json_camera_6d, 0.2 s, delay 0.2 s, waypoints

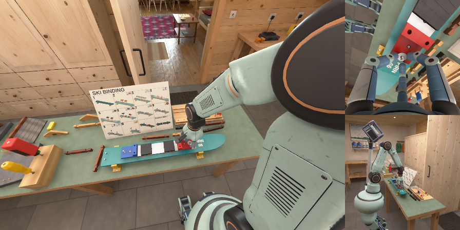R 94 139 636, 0 62 78, -15 -78 61, 22, tips 0 -19 147, 17 10 146, -16 10 146. Base. Head -9 52. Camera 678, 0 -62 -78
{"arm": {"position": [0.094, 0.139, 0.636], "rotation": [-0.989, 0.116, -0.089, -0.146, -0.775, 0.615], "gripper": 0.022, "thumb": [0.000, -0.019, 0.147], "index": [0.017, 0.010, 0.146], "middle": [-0.016, 0.010, 0.146]}, "base": [0.000, 0.000, 0.000], "head": [-0.150, 0.901]}

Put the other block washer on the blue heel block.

{"arm": {"position": [0.098, 0.113, 0.622], "rotation": [-0.989, 0.121, -0.082, -0.146, -0.776, 0.613], "gripper": 0.026, "thumb": [0.000, -0.020, 0.147], "index": [0.019, 0.011, 0.146], "middle": [-0.018, 0.010, 0.146]}, "base": [0.001, 0.000, 0.000], "head": [-0.149, 0.901]}
